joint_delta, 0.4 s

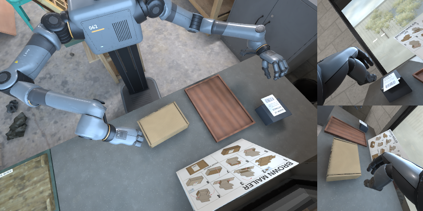R joints 74 58 -69 102 93 -50 -9, 604 -49 1024, 1 0 -100, 41 91 0, 27, tips 17 25 123, 26 69 124, 6 69 125, -15 69 121. L joints -4 50 41 68 113 -43 -72, 516 723 990, 76 5 -64, -64 -4 -77, 28, tips 17 -24 124, 25 -69 125, 6 -69 124, -15 -69 121. Torso joints 689. Base. Camera 770 68 1690, -38 5 -92, 30 95 -7

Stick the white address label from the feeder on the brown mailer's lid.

R499500498501498503501501t500500500i500500500m500500500r500500500 L500499500498502499497500t500500500i500500500m500500500r500499500 T457 B500500500
